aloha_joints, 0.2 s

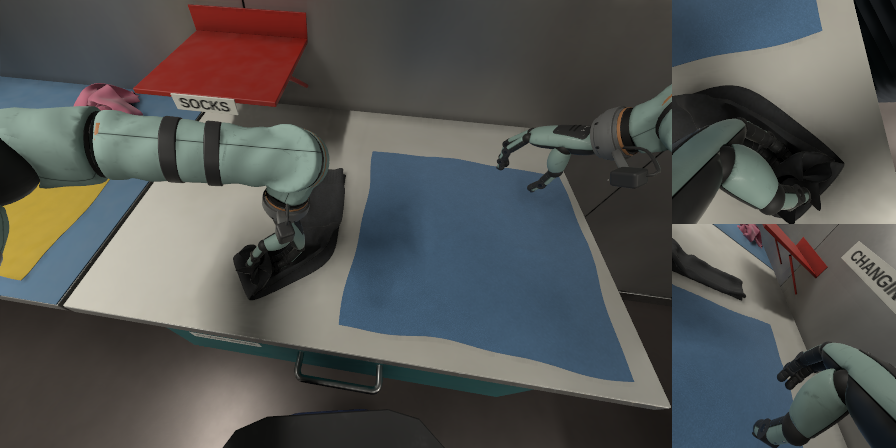R joints 31 66 6 111 106 -94 24, 512 -333 954, 7 5 -100, 83 55 9, 46, tips 13 10 104, 18 68 105, 4 69 105. L joints 99 40 -86 103 131 -112 52, 409 100 869, -29 74 -61, -22 57 79, 26, tips 13 -19 105, 18 -59 106, 3 -55 105. Torso joints 180. Base. Head -3 42. Camera 182 -5 1287, 59 -4 -81, -5 -100 1
[1.734, 0.697, -1.496, 1.805, 2.291, -1.959, 0.901, 0.32, 0.013, -0.019, 0.105, 0.018, -0.059, 0.106, 0.003, -0.055, 0.105, 0.545, 1.143, 0.103, 1.940, 1.859, -1.637, 0.426, 0.57, 0.013, 0.010, 0.104, 0.018, 0.068, 0.105, 0.004, 0.069, 0.105, 0.180, 0.000, 0.000, 0.000, -0.053, 0.734]

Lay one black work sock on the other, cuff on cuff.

[1.765, 0.696, -1.480, 1.796, 2.320, -1.961, 0.897, 0.62, 0.013, -0.009, 0.104, 0.018, -0.071, 0.104, 0.004, -0.075, 0.103, 0.546, 1.143, 0.102, 1.938, 1.859, -1.637, 0.425, 0.58, 0.013, 0.011, 0.104, 0.018, 0.069, 0.105, 0.004, 0.069, 0.105, 0.180, 0.000, 0.000, 0.000, -0.055, 0.736]
